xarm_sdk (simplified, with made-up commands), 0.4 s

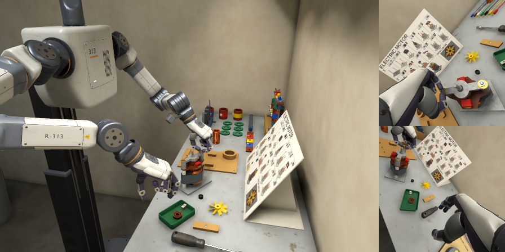R 440 -305 195, -2 -2 -100, 87 50 -3, 54, tips 15 12 124, 24 82 126, 6 81 126, -10 40 66, -21 39 59. L 492 68 132, 1 6 -100, -97 23 0, 0, tips 17 -35 107, 19 -57 108, 7 -43 72, -10 -40 63, -21 -39 58. Base. Camera 668 -846 644, -22 89 -39, 97 24 -1
right.set_servo_cartesian([439.9, -304.7, 195.2, -178.3, 0.7, 119.9])
right.set_gripper_position(481)
right.move_thumb(15.2, 12.2, 124.4)
right.move_index(23.9, 81.7, 125.7)
right.move_middle(5.8, 81.5, 125.8)
right.move_ring(-9.8, 40.3, 65.8)
right.move_little(-21.3, 39.0, 59.5)
left.set_servo_cartesian([491.9, 67.6, 132.0, 179.9, 3.6, -103.1])
left.set_gripper_position(0)
left.move_thumb(17.3, -35.1, 106.5)
left.move_index(18.7, -57.4, 108.0)
left.move_middle(6.6, -42.8, 71.8)
left.move_ring(-9.8, -40.4, 63.0)
left.move_little(-21.2, -38.8, 57.7)
base.move(0.0, 0.0, 0.0)

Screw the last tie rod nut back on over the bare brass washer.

right.set_servo_cartesian([440.6, -304.6, 194.8, -178.3, 0.6, 119.9])
right.set_gripper_position(479)
right.move_thumb(15.1, 12.5, 124.4)
right.move_index(23.8, 82.3, 125.7)
right.move_middle(5.8, 81.9, 125.8)
right.move_little(-20.9, 39.1, 58.9)
left.set_servo_cartesian([490.9, 67.4, 131.6, 179.8, 3.9, -72.8])
left.set_gripper_position(4)
left.move_thumb(18.7, -37.6, 105.0)
left.move_index(19.5, -53.4, 106.2)
left.move_middle(6.6, -43.0, 71.4)
left.move_ring(-9.8, -40.5, 63.5)
left.move_little(-21.2, -39.6, 57.8)
